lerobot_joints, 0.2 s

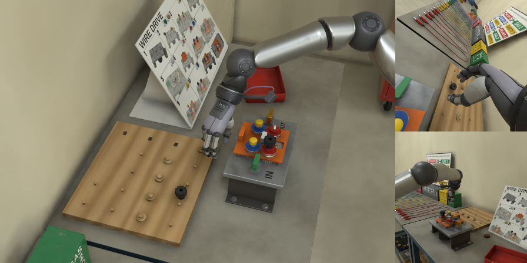R joints 128 42 45 80 -34 -51 -46, 569 -144 170, -1 0 -100, 51 86 0, 40, tips 12 13 104, 20 66 105, 6 66 106, -8 34 55. Torso joints 695. Base. Camera 534 732 1075, 7 -71 -70, -99 -10 1
{"j1.pos": 127.6, "j2.pos": 42.1, "j3.pos": 45.5, "j4.pos": 80.5, "j5.pos": -33.7, "j6.pos": -50.9, "j7.pos": -46.3, "grip.pos": 50, "thumb_x.pos": 12.0, "thumb_y.pos": 13.1, "thumb_z.pos": 104.3, "index_x.pos": 19.8, "index_y.pos": 66.0, "index_z.pos": 105.2, "middle_x.pos": 5.7, "middle_y.pos": 65.8, "middle_z.pos": 105.7, "ring_x.pos": -8.4, "ring_y.pos": 33.5, "ring_z.pos": 55.2, "t1.pos": 694.6, "forward.pos": 0.0, "left.pos": 0.0, "turn_left.pos": 0.0}

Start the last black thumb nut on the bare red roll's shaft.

{"j1.pos": 116.9, "j2.pos": 32.2, "j3.pos": 48.9, "j4.pos": 64.9, "j5.pos": -30.1, "j6.pos": -51.2, "j7.pos": -50.4, "grip.pos": 50, "thumb_x.pos": 12.1, "thumb_y.pos": 12.8, "thumb_z.pos": 104.3, "index_x.pos": 19.7, "index_y.pos": 66.6, "index_z.pos": 105.2, "middle_x.pos": 5.7, "middle_y.pos": 65.9, "middle_z.pos": 105.6, "ring_x.pos": -8.9, "ring_y.pos": 34.1, "ring_z.pos": 54.6, "t1.pos": 694.6, "forward.pos": -0.1, "left.pos": 0.0, "turn_left.pos": 0.0}
